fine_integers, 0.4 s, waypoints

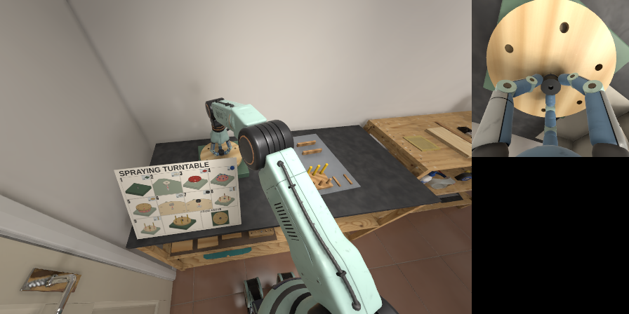R 630 194 97, 1 0 -100, -100 -8 -1, 30, tips 0 -23 147, 20 12 147, -20 12 147. Base. Camera 51 199 692, 66 -10 -74, -14 -99 0
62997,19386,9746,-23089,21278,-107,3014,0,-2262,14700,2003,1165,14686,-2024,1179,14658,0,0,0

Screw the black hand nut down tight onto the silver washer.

62988,19387,9754,-19085,24911,-70,1122,0,247,13303,-1005,-590,12597,884,-505,12686,-5,-4,0
